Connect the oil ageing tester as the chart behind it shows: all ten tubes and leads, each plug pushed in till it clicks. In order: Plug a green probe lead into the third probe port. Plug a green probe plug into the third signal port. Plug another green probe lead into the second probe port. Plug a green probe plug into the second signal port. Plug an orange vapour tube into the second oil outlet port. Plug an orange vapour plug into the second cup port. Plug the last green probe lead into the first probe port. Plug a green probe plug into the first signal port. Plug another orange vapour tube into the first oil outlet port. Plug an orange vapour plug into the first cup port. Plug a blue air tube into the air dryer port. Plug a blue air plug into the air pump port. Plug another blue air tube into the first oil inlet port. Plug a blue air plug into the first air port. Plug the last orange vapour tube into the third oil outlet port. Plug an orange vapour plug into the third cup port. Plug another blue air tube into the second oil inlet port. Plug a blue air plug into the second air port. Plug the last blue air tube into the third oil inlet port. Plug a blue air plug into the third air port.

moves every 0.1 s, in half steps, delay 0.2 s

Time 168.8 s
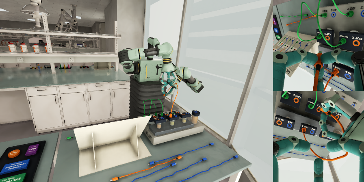C519 R562562486512599503596488525032t500476633i521512632m479512633e486516487 L563591500439577480549556567008t500513632i509495631m489494631e646585545

R494500501499500504500 L499498502
R498498503
hold
hold
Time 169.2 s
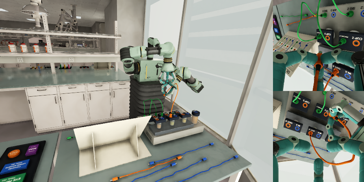C519 R561563486507600502597493525032t500476633i521512632m479512633e487515488 L563591500439577480549556567008t500513632i509495631m489494631e646585545

hold
Lt500485487i480509483m520510484
R502498504
hold
hold
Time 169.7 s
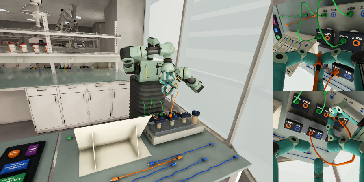C519 R561563486507600502597493525032t500476633i521512632m479512633e487515488 L563591500439577480549556567008t500513632i509495631m489494631e646585545

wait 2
R484496498500498500500t500502499i498499499m502498499
R467492490500496500500t500507496i491495495m510494494
R433486476500492500500t500503498i497498498m503498498 L502500501499502494500
R404482467501488498500t500507497i490494495m510495495 L504506501500508490500
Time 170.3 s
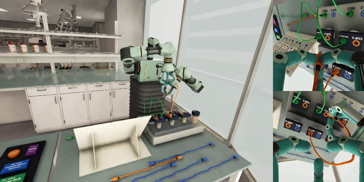C519 R560562485507600502596493526026t500478631i518511631m482510631e486515488 L563591500439577480549556567008t500513632i509495631m489494631e646585545

R381490461501482498500t500499501i500500501m500500501 L507514500497514480500
R372504462500476500500t500504499i494496498m506496498 L513520500498522473500
R372528470497470500500t500496503i506503504m494503504 L516526499496528466500
R376550478497464500500 L520530497496530462500
